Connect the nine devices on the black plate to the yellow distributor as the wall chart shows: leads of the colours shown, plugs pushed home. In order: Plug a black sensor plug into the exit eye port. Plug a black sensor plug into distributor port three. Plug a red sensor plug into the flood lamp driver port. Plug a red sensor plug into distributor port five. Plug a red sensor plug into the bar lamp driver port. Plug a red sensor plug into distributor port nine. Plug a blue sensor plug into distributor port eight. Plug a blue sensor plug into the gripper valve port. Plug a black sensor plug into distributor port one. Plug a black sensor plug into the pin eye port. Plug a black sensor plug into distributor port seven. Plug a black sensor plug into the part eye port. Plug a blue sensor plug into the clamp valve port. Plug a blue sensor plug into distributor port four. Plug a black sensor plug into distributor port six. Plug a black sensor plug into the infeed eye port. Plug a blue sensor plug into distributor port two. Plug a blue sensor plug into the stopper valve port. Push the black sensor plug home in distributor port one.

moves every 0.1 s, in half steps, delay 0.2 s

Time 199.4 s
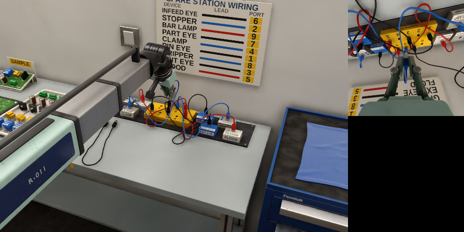C531 R500653547518586548409496542013e480605497

R509566504
R503542501
R500524500
hold
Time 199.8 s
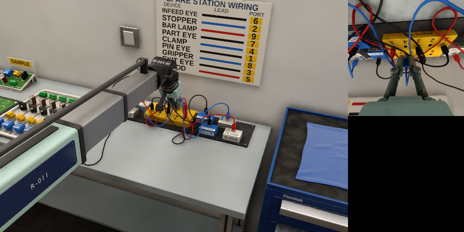C531 R504665549519586547407500538013e483615499

hold
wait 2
R499506498
R499512498
R501518497
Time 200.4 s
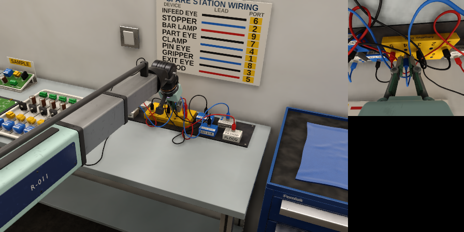C531 R504667549519586547407500538013e483616499

R502520499
R500522500
R500524500
R500526500
